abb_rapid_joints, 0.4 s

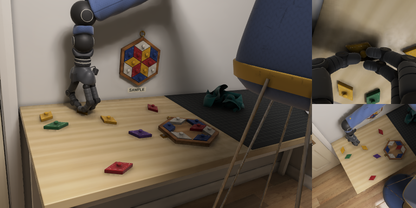R joints 86 6 -118 77 -61 1 -29, 793 81 815, 1 -1 -100, -98 -22 -1, 6, tips 0 -18 159, 15 13 160, -15 9 160. Torso joints 831. Base. Camera -49 601 1216, 62 -71 -34, -72 -69 12
MoveAbsJ [86.0,5.9,-118.1,77.4,-61.5,1.1,-29.3], vmax, fine, tool0;
g_MoveTo 6.4;
Set_thumb [0.0,-17.8,158.7];
Set_index [15.2,12.8,159.9];
Set_middle [-15.2,9.4,159.8];
Set_torso [831.0];
Set_base [0.0,0.0,0.0];

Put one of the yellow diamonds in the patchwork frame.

MoveAbsJ [86.0,5.9,-118.0,77.5,-61.5,1.1,-29.3], vmax, fine, tool0;
g_MoveTo 0.0;
Set_thumb [0.0,-12.3,156.9];
Set_index [15.2,8.6,158.4];
Set_middle [-15.2,7.4,158.5];
